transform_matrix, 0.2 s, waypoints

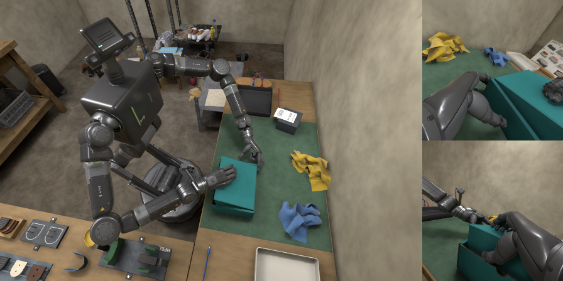R 463 -69 111, 21 71 -68, 76 32 56, 62, tips 15 8 124, 21 85 125, 4 86 126, -12 87 121, -27 88 109. L 556 25 53, -12 -84 -53, -99 14 0, 93, tips 15 7 124, 24 -100 126, 7 -101 125, -10 -40 66, -22 -39 60. Base. Camera 596 -494 981, -24 53 -81, 94 34 -5
right matrix: -0.613 0.763 0.206 0.463 0.632 0.317 0.707 -0.069 0.474 0.563 -0.676 0.111; gripper: 0.062; thumb: 0.015 0.008 0.124; index: 0.021 0.085 0.125; middle: 0.004 0.086 0.126; ring: -0.012 0.087 0.121; little: -0.027 0.088 0.109
left matrix: -0.070 -0.991 -0.117 0.556 -0.523 0.137 -0.841 0.025 0.849 0.003 -0.528 0.053; gripper: 0.093; thumb: 0.015 0.007 0.124; index: 0.024 -0.100 0.126; middle: 0.007 -0.101 0.125; ring: -0.010 -0.040 0.066; little: -0.022 -0.039 0.060
base: 0.000 0.000 0.000

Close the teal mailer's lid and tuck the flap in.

right matrix: -0.609 0.767 0.202 0.465 0.634 0.317 0.706 -0.069 0.477 0.558 -0.679 0.109; gripper: 0.059; thumb: 0.010 0.011 0.125; index: 0.021 0.085 0.126; middle: 0.005 0.086 0.125; ring: -0.013 0.085 0.121
left matrix: -0.070 -0.991 -0.118 0.556 -0.524 0.137 -0.841 0.025 0.849 0.003 -0.528 0.053; gripper: 0.092; thumb: 0.016 0.007 0.124; middle: 0.007 -0.102 0.125; little: -0.022 -0.040 0.059
